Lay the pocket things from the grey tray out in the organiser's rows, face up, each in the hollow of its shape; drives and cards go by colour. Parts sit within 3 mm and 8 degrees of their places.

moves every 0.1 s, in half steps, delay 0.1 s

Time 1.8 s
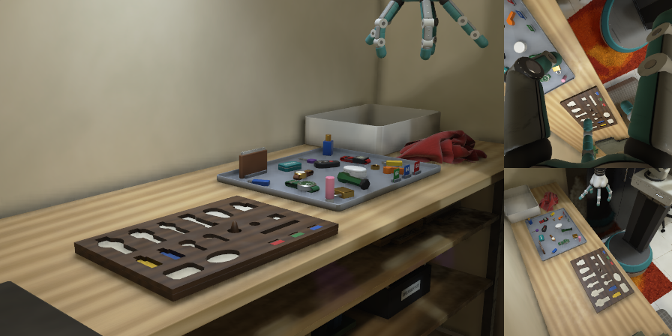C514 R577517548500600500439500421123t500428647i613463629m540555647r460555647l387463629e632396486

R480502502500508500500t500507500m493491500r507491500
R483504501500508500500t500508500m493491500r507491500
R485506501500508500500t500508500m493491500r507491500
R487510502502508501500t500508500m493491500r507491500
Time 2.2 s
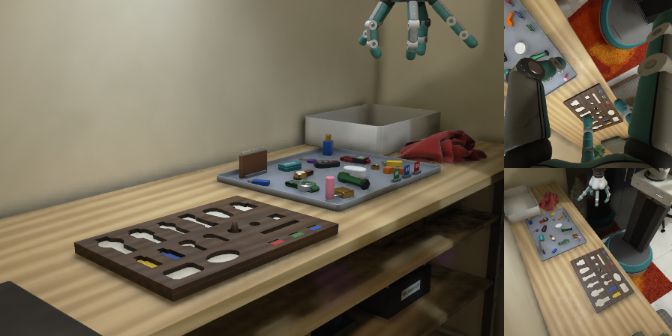C514 R573518548500600500435500424103t500435647i613463629m533546647r467546647l387463629e630397488

R487516502501506503500t500508500m493491500r507491500
R487522500499506502500t500509500m493490500r507490500
R489524501500506500500t500510500m493490500r507490500
R489528501500506500500t500510500m497495500r503495500
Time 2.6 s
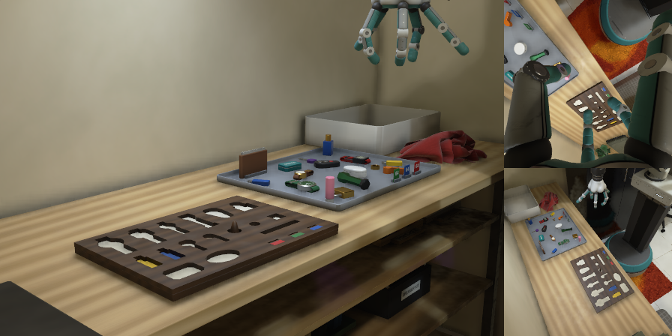C514 R569521548500600500430500428075t500447647i613463629m524534647r476534647l387463629e627398490

R489532501500504500500t500511500m497495500r503495500
R491536501500504500500t500511500
R493538502500504500500t500505499m499498499r501498499
R494538500499504502500t500507498i499500501m496494498r504494498l501500501
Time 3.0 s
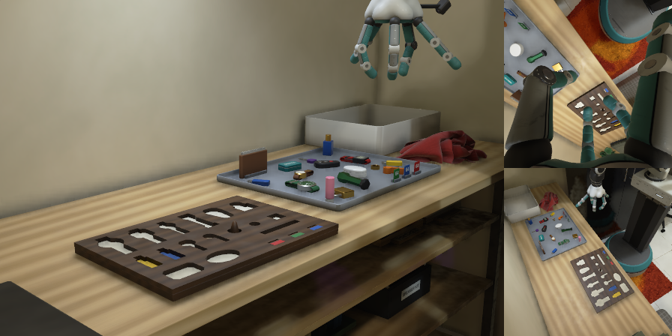C514 R567528549500600500428500431058t500460647i613463629m521528647r479528647l387463629e622401493

R496538501t500502500i500500499m499500500r501500500l500500499
R498536499500502500500t500501500m499500500r501500500
R497532501502502501500t500505499i499500501m498497499r502497499l501500501
R498530499502502501500t500502500i502499498m501501500r499501500l498499498
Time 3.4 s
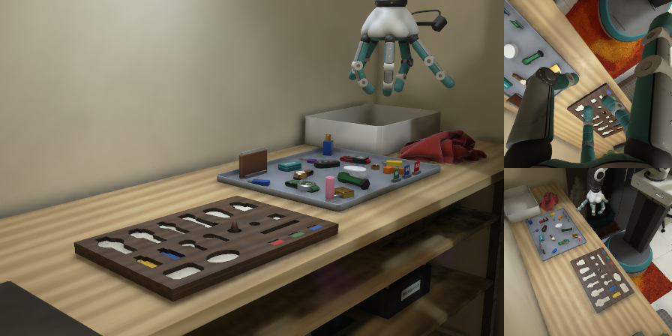C514 R565536549500600500427500432053t500463646i610464632m519527646r481527646l390464632e618404497

R500530500500502500500i503499497l497499497
R500528500
R500524500i503499497l497499497
R503520499
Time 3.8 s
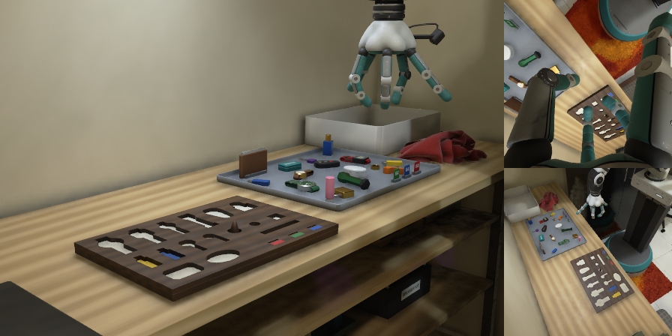C514 R564542549500600500426500433052t500465646i610464632m520527646r480527646l390464632e615406500

R503518499
R502514501
R500512500
R502512501
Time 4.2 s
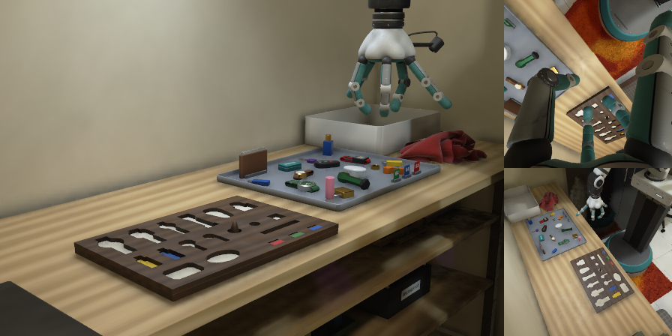C514 R564545549500600500426500433052t500465646i611463630m520527646r480527646l389463630e613408501

R503512499
R503510499
R503510499
hold
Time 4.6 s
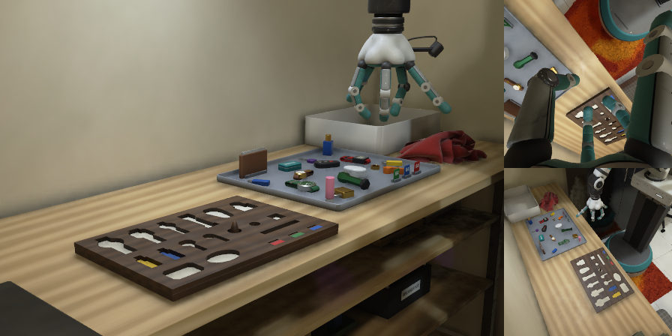C514 R564547549500600500426500433052t500465646i611463630m520527646r480527646l388463630e612409502

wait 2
R502502501
hold
B505498500
B513495500
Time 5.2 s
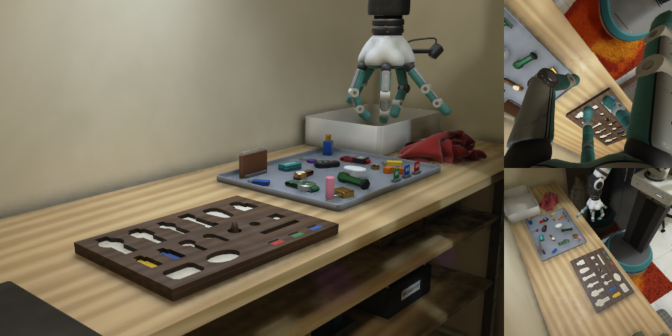C514 R564548549500600500426500433052t500465646i611463630m520527646r480527646l388463630e612409503

B522491500
B530487500
B537484500
B543481500
